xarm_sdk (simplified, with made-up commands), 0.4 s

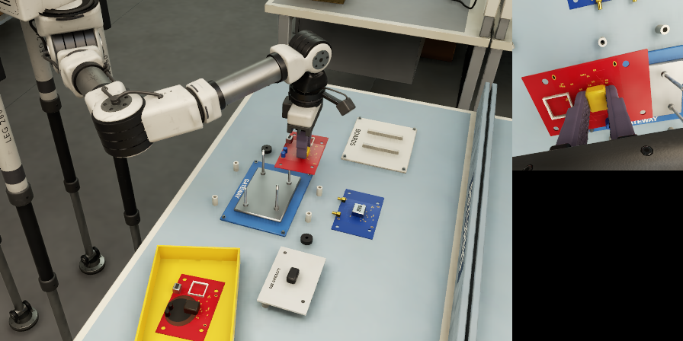R 729 155 101, 1 0 -100, 31 -95 0, 20. Base. Camera 1214 -689 837, -45 63 -63, 81 59 1
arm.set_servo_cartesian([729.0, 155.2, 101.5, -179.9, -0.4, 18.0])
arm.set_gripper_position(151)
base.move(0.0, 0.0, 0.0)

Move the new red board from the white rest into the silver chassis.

arm.set_servo_cartesian([701.4, 81.7, 100.5, -179.9, 0.0, 16.0])
arm.set_gripper_position(104)
base.move(-0.1, -0.1, 0.0)
